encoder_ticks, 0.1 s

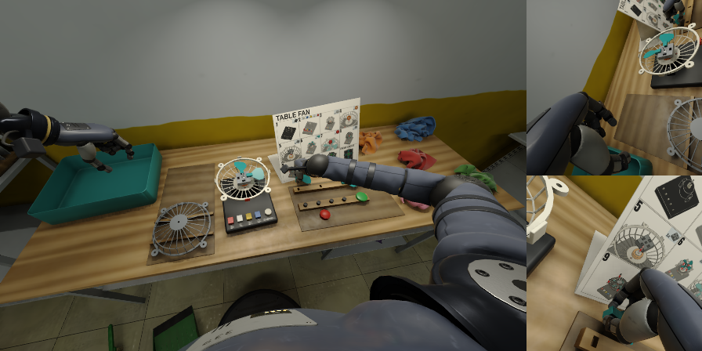R joints 53 54 -78 103 30 -60 69, 557 -259 52, 0 0 -100, 99 -11 0, 1, tips 15 36 124, 16 59 125, 7 44 66, -10 41 58, -21 40 52. L joints 81 70 -68 105 95 -67 -15, 530 298 305, 6 6 -100, -68 74 0, 26, tips 15 -19 124, 15 -76 125, 6 -44 74, -10 -40 66, -21 -39 60. Torso joints 741. Camera 125 -16 647, 62 -13 -77, -21 -98 0
2657,2660,1166,3221,2392,1360,2831,1,15,36,124,16,59,125,7,44,66,-10,41,58,-21,40,52,2965,2846,1274,3246,3124,1291,1881,26,15,-19,124,15,-76,125,6,-44,74,-10,-40,66,-21,-39,60,741

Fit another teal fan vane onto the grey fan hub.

2664,2677,1173,3254,2404,1340,2830,0,17,55,117,19,41,118,7,45,62,-10,41,57,-21,41,52,2965,2845,1275,3246,3124,1291,1881,26,15,-19,124,15,-76,125,6,-44,74,-10,-41,66,-21,-39,60,741
